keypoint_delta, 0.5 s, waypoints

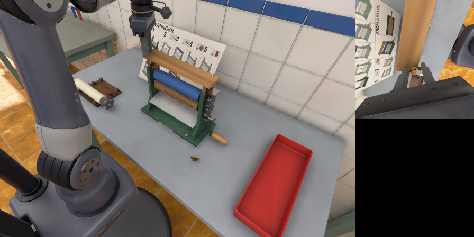R -105 320 640, 1 100 0, -16 0 -99, 35. Camera 607, 1 73 69, 100 -2 0

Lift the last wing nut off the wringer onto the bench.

R500499500487500465512500534
